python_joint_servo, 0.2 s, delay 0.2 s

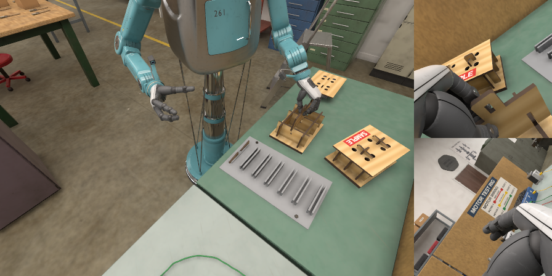R joints -34 24 13 122 22 6 102, 382 -329 1227, 76 63 16, 65 -76 -4, 96, tips 15 -12 123, 21 106 124, 4 106 125. L joints 12 19 -33 104 -7 -74 60, 455 166 1023, 10 -12 -99, -94 -34 -5, 2, tips 15 -37 124, 22 -54 125, 4 -55 125. Torso joints 553. Base. Camera 830 -488 1587, -59 31 -74, 48 87 -2
right.servo_j([-0.602, 0.415, 0.231, 2.134, 0.388, 0.113, 1.782])
right.gripper.move(0.096)
right.move_thumb(0.015, -0.012, 0.123)
right.move_index(0.021, 0.106, 0.124)
right.move_middle(0.004, 0.106, 0.125)
left.servo_j([0.203, 0.334, -0.576, 1.822, -0.118, -1.288, 1.053])
left.gripper.move(0.002)
left.move_thumb(0.015, -0.037, 0.124)
left.move_index(0.022, -0.054, 0.125)
left.move_middle(0.004, -0.055, 0.125)
torso.move(0.553)
base.move(0.000, 0.000, 0.000)

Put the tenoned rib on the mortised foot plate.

left.servo_j([0.196, 0.324, -0.584, 1.788, -0.147, -1.259, 1.068])
left.gripper.move(0.000)
left.move_thumb(0.016, -0.045, 0.122)
left.move_index(0.020, -0.049, 0.124)
left.move_middle(0.004, -0.051, 0.123)
